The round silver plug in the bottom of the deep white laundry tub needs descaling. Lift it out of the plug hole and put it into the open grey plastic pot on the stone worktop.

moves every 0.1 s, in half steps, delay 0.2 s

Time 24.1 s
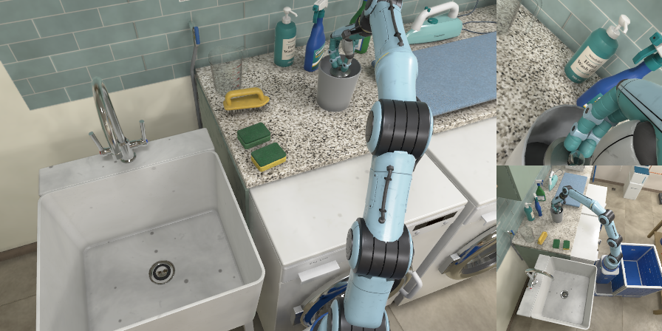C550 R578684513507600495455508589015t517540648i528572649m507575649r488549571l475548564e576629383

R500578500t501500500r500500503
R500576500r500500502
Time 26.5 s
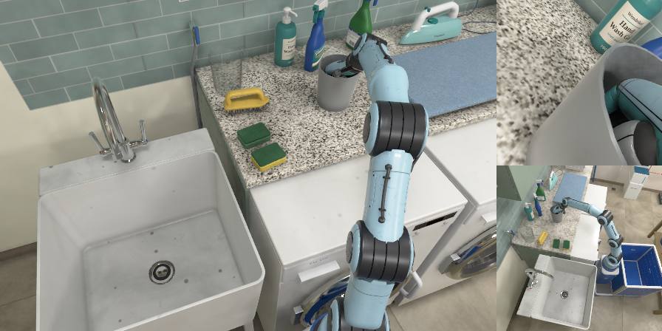C550 R578714513509599495455509589023t518536648i528577649m507577649r488548577l474547570e576633385

Rt501496500
Rt501495500m500503501
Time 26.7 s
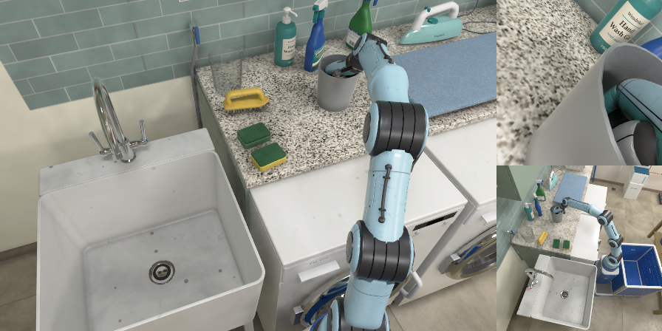C550 R578714513509599495455509589024t517536648i528578649m508576648r488548578l474547570e576633385

Rm499504501
Rm499505501
Rt500495501
Rt500494501m500506501
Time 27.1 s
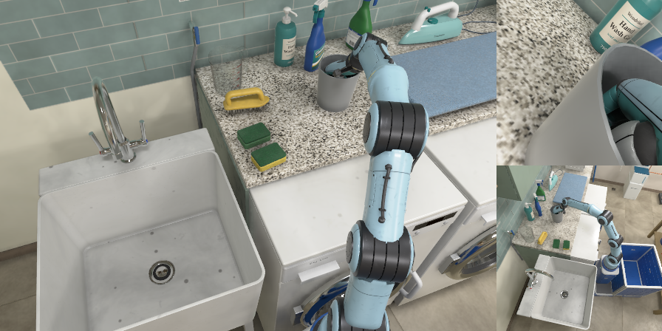C550 R578714513509600495455508589024t518535647i528578649m507576649r488548578l474547570e576633385

R500498500m500507501
R500486500
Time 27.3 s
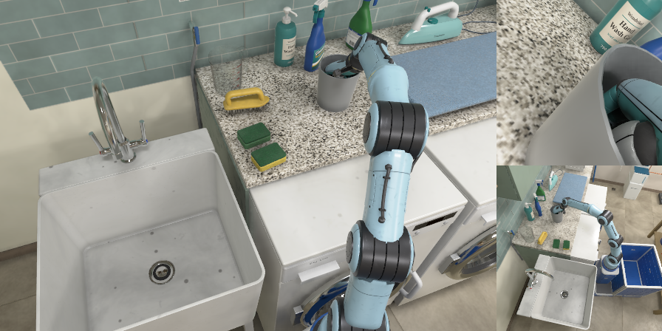C550 R578714513509599495455509589024t518535648i528578649m507576649r488548578l474547570e576633385

R500470500m500508501
R500446500
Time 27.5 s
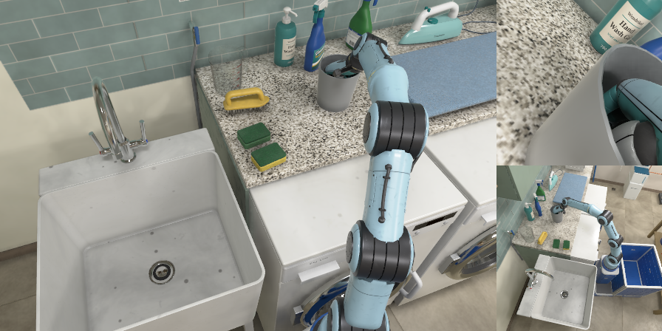C550 R578714513509599494455509589026t518533648i528578649m507576649r488548578l474547570e576633385

R500428500m500505501
R500410500
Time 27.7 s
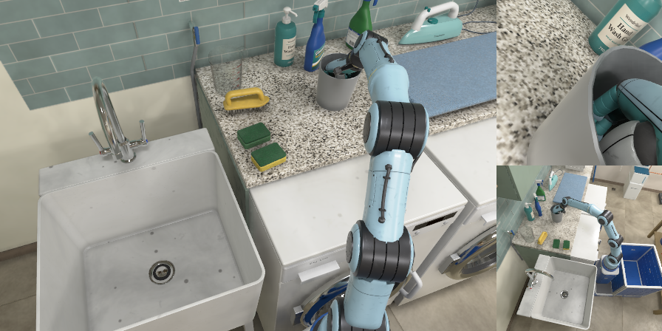C550 R578711513509599495455509589031t518531648i528578649m507581649r488548578l474547570e576632385

R500396500t500502500m501497500r500500501
R500388500t500507498i500497499m500496498
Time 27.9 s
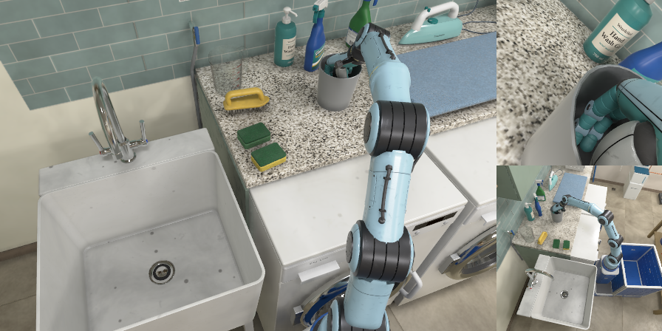C550 R578705513509599495455509589033t518530648i528578649m507583650r488548578l474547570e576631384

R500386498t501514497i499494499m500493498r500500497l501500498
R502386498502500504500t500501500i500501500m500499500r500499500l501500501
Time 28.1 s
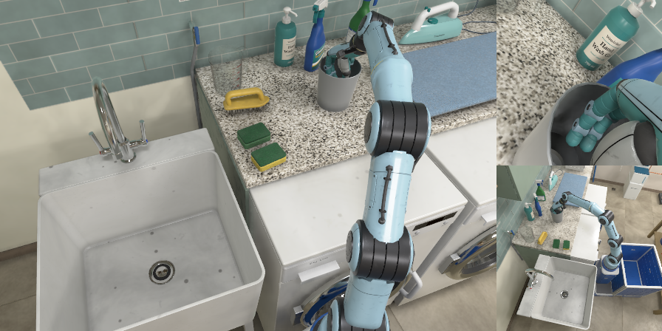C550 R578695513509600495455508589031t518531648i528578649m508582650r488548578l474547570e575631383

R504388496507500509500t500502500i500499500m500498500r500499500l501500500
R505396491511500513500t499494502i501503501m500500501r500500502l500500501
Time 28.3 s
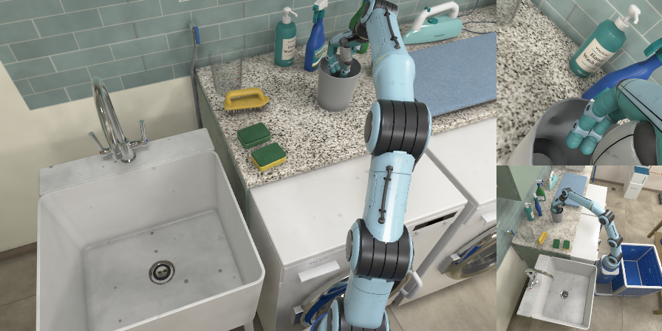C550 R578683513508600495455508589019t518539646i528575649m507578648r488548577l475547569e575630383

R507406487515500515500
R509422485513500515500i500502500
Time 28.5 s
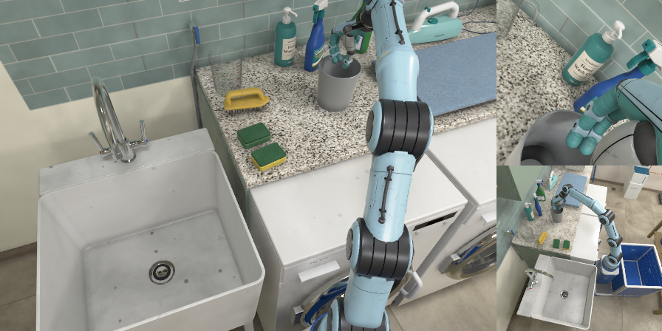C550 R578676512506600497455505589022t518537647i528576649m507578649r488547578l475547570e576629382

R509434485511500511500t500499500
R507452487507500507500
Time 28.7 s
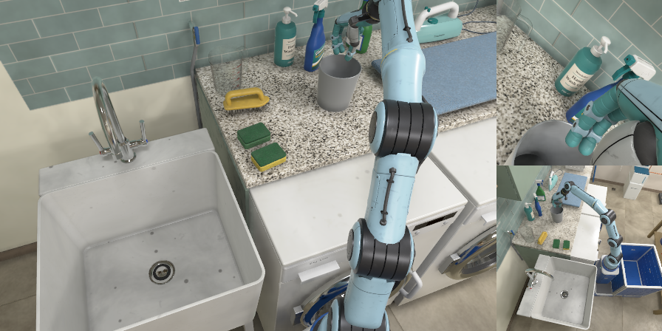C550 R579666511500600503455497589026t518534648i528577649m507578649r488548578l475547571e577627379

R507464489
R505480491
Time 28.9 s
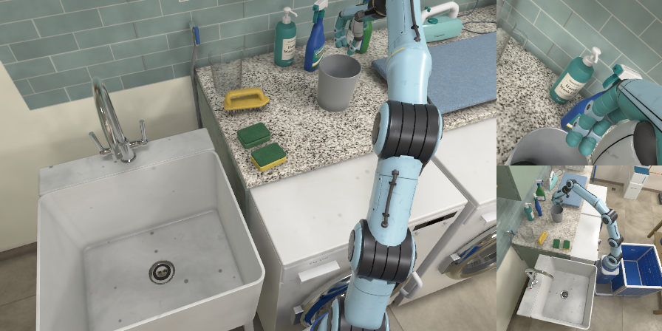C550 R579661510498600505455494589027t518534648i528578649m507578649r488548579l475547571e578626377

hold
R500498498
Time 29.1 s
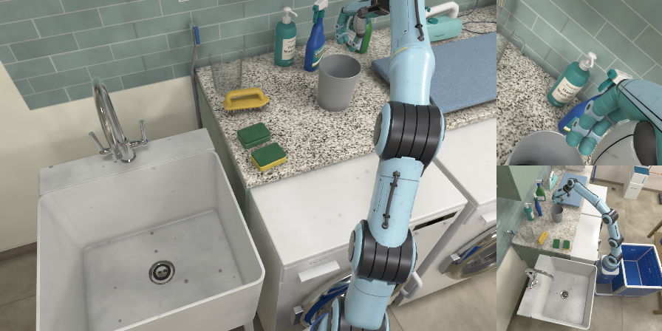C550 R580659510497600506455493589027t518534648i528578649m507578649r488548579l475547571e578626376

hold
hold
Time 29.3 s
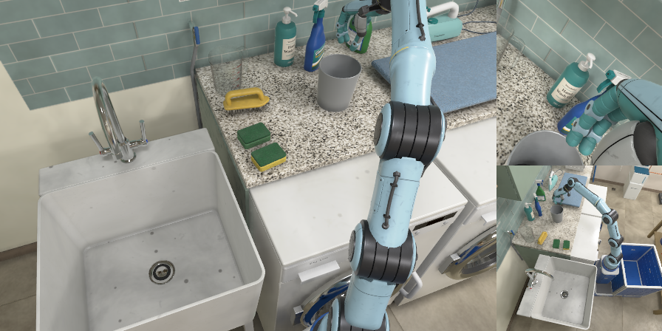C550 R580659509497600506455493589027t518534648i528578649m507578649r488548579l475547571e578626376

hold
hold
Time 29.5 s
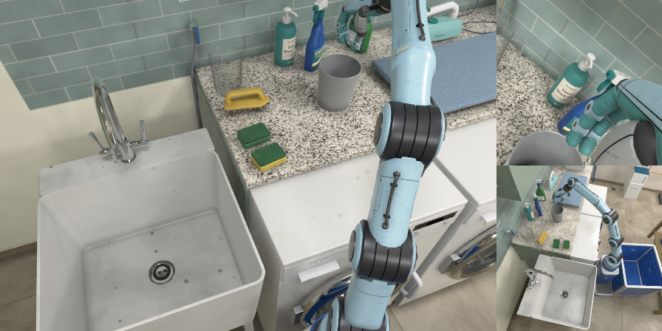C550 R580659509497600506455493589027t518534648i528578649m507578649r488548579l475547571e578626376

hold
hold
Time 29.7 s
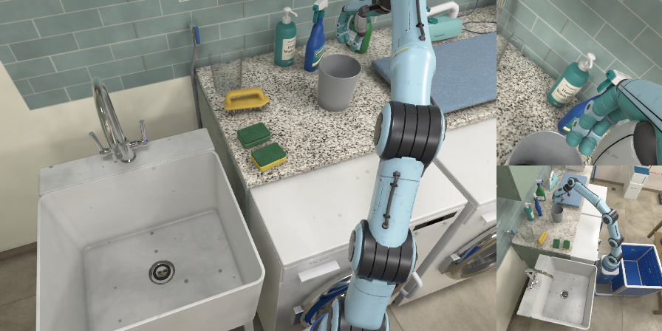C550 R580659509497600506455493589027t518534648i528578649m507578649r488548579l475547571e578626376

hold
hold
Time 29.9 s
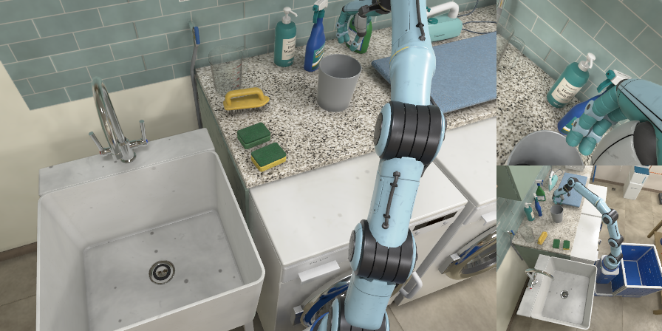C550 R580659509497600506455493589027t518534648i528578649m507578649r488548579l475547571e578626376

done
